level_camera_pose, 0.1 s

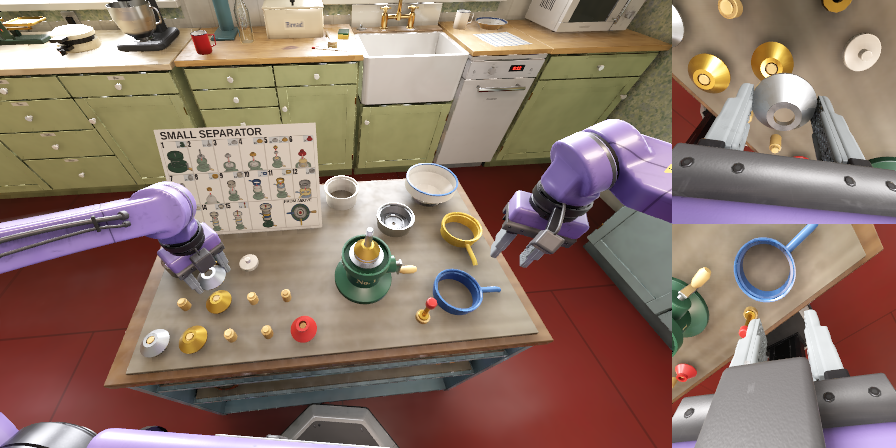R 323 408 276, 0 100 0, 91 0 -41, 40. L -272 509 286, -1 100 0, 64 1 77, 57. Base. Camera 642, 0 76 65, 100 0 0
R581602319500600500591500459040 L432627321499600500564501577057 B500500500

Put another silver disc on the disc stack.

L450621324500600500564500577047
